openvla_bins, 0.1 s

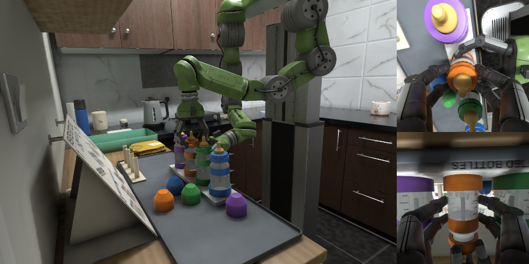R -16 95 841, -83 41 -38, 48 17 -86, 47, tips 18 -31 146, 18 32 146, -18 32 146, -18 -31 146. L -22 39 825, 5 97 22, 96 -10 25, 39, tips 19 26 146, 18 -28 146, -18 -26 146, -18 25 146. Base. Camera 354, -5 -97 -22

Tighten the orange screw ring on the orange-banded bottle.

128 128 128 128 128 128 65 128 128 128 128 128 128 128 128 128 128 128 128 128 128 128 130 168 138 49 128 128 128 128 128 128 128 128 128 128 128 128 128 128 128
